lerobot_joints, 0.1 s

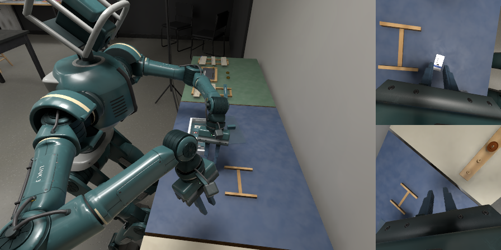R joints 86 71 -78 120 -105 88 -92, 449 -320 134, 34 -8 -94, -61 -78 -15, 24. L joints 78 11 -82 84 -93 76 -26, 457 -85 59, -4 -36 -93, -99 12 0, 24. Torso joints 317. Base. Camera 433 -629 645, -9 78 -62, 99 12 0
{"right_j1.pos": 86.1, "right_j2.pos": 70.8, "right_j3.pos": -78.1, "right_j4.pos": 120.3, "right_j5.pos": -105.2, "right_j6.pos": 88.4, "right_j7.pos": -92.3, "right_grip.pos": 22, "left_j1.pos": 78.4, "left_j2.pos": 10.8, "left_j3.pos": -81.8, "left_j4.pos": 83.6, "left_j5.pos": -92.9, "left_j6.pos": 75.5, "left_j7.pos": -26.3, "left_grip.pos": 22, "t1.pos": 317.0, "forward.pos": 0.0, "left.pos": 0.0, "turn_left.pos": 0.0}

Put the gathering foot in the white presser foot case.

{"right_j1.pos": 86.1, "right_j2.pos": 70.8, "right_j3.pos": -78.1, "right_j4.pos": 120.3, "right_j5.pos": -105.2, "right_j6.pos": 88.3, "right_j7.pos": -92.3, "right_grip.pos": 22, "left_j1.pos": 78.0, "left_j2.pos": 10.5, "left_j3.pos": -82.0, "left_j4.pos": 83.1, "left_j5.pos": -92.9, "left_j6.pos": 75.3, "left_j7.pos": -27.5, "left_grip.pos": 22, "t1.pos": 317.0, "forward.pos": 0.0, "left.pos": 0.0, "turn_left.pos": 0.0}
